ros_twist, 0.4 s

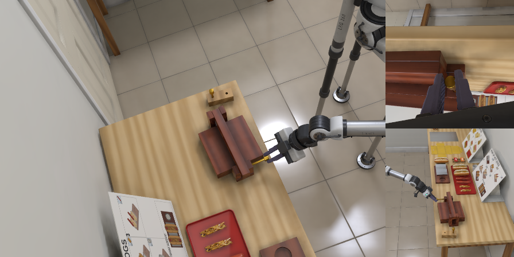R 734 -62 58, 51 -47 -71, 46 86 -24, 16. Base. Camera 1232 269 1456, -27 -39 -88, -64 76 -14

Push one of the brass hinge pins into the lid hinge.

twist: {linear: {x: 0.021, y: -0.012, z: 0.000}, angular: {x: 0.00, y: 0.00, z: 0.00}}
gripper: {position: 0.000}
cmd_vel: {linear: {x: 0.000, y: 0.000}, angular: {z: 0.000}}
